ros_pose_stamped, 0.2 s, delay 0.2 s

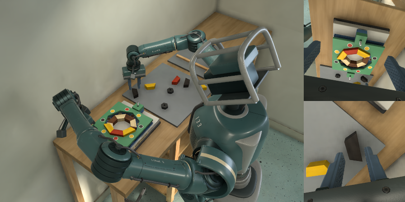R 541 -315 74, 0 1 -100, 81 58 1, 35. L 510 157 255, -7 -28 -96, 97 -26 0, 110. Base. Camera 6 758 1139, 27 -66 -70, -93 -38 0
right_pose: {position: {x: 0.5409, y: -0.3147, z: 0.0740}, orientation: {x: -0.458, y: -0.889, z: -0.005, w: 0.004}}
right_gripper: {position: 0.0347}
left_pose: {position: {x: 0.5099, y: 0.1572, z: 0.2552}, orientation: {x: 0.785, y: 0.603, z: -0.115, w: 0.088}}
left_gripper: {position: 0.1100}
base: {forward: 0.0000, left: 0.0000, turn_left: 0.000}

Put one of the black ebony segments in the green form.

right_pose: {position: {x: 0.5413, y: -0.3197, z: 0.0377}, orientation: {x: -0.460, y: -0.888, z: -0.001, w: 0.003}}
left_pose: {position: {x: 0.5100, y: 0.1571, z: 0.2551}, orientation: {x: 0.785, y: 0.603, z: -0.115, w: 0.088}}
base: {forward: 0.0001, left: -0.0001, turn_left: 0.000}
